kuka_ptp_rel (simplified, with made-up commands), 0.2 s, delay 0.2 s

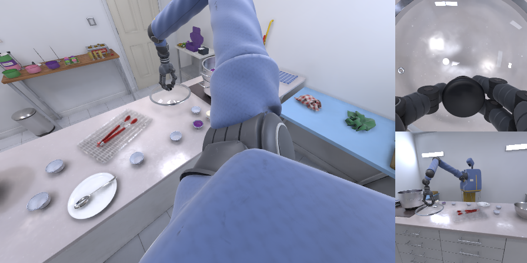R joints -40 127 4 82 -52 32 34, 712 -791 138, -1 0 -100, 26 96 0, 28, tips 0 -28 176, 15 23 177, -15 22 178. Torso joints 749. Base. Head -62 48. Camera 95 -80 663, 31 -58 -75, -88 -47 0

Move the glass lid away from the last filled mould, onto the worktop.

PTP_REL {A1 -1.63, A2 -0.14, A3 0.23, A4 -0.05, A5 1.44, A6 -0.67, A7 0.68}
GRIP(13.0)
